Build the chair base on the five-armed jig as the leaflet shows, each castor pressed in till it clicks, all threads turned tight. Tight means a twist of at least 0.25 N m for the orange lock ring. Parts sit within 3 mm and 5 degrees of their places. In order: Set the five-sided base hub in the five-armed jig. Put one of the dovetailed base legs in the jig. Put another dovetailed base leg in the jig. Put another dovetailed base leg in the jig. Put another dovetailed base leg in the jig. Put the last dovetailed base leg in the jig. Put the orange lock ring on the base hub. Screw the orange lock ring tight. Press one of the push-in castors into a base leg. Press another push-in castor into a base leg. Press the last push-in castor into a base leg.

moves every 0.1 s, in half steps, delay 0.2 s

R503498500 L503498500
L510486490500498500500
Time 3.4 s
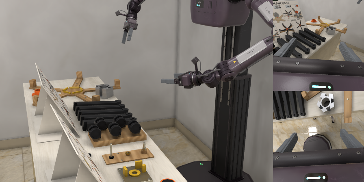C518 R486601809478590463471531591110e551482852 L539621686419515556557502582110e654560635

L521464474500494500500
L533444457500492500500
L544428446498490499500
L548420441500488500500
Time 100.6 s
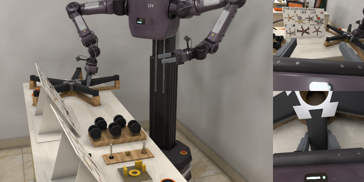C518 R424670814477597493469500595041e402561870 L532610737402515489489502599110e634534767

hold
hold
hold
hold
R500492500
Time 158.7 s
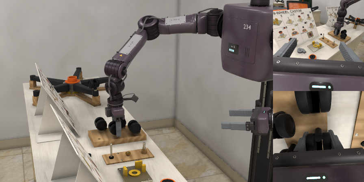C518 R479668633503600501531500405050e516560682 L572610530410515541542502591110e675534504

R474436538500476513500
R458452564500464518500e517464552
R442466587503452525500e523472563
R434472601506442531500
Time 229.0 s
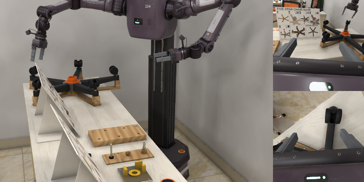C518 R350630814476596488515516598110e400547886 L526610744401515492492502600110e628534771

R568484439501482498500
R556486453501484498500
R543490466501488498500e500486469
R529494477501492498500
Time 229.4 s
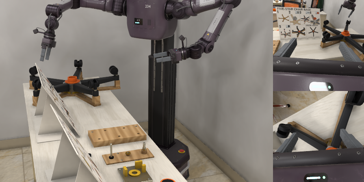C518 R366626798476596484500517599110e400546881 L526610743401515492492502600110e629534771

R513496490
hold
hold
hold
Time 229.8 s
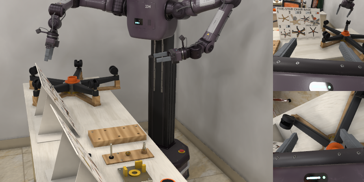C518 R371625794478596484495516599110e400544876 L526610743401515492492502600110e628534771

R500498503
hold
R499498502
hold
hold
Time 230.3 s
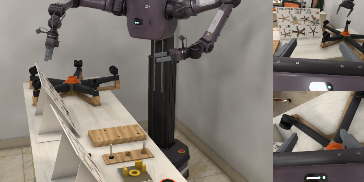C518 R371625794478596483495516599110e400544877 L526610744401515492492502600110e628534771

hold
hold
hold
R500498503
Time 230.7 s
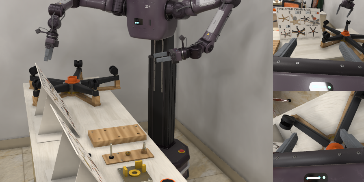C518 R370625794478596483495516599110e400544876 L526610744401515492492502600110e628534771

hold
hold
hold
hold
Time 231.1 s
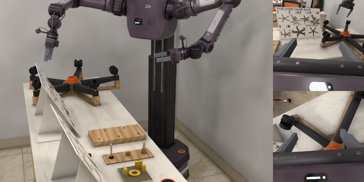C518 R370625794478596483495516599110e400544877 L526610744401515492492502600110e628534771

done
